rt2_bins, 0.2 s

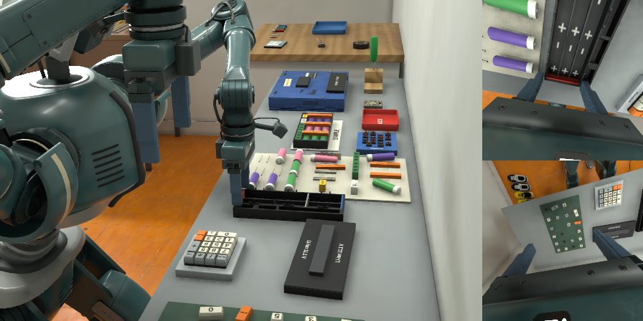R 319 -264 327, 0 0 -100, 0 100 0, 110. L 301 175 35, 0 0 -100, 2 -100 0, 70. Base. Camera 564 -907 577, -21 89 -39, 98 22 -4

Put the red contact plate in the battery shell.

0 128 128 128 128 128 128 0 128 128 128 128 128 128 78 128 128 128
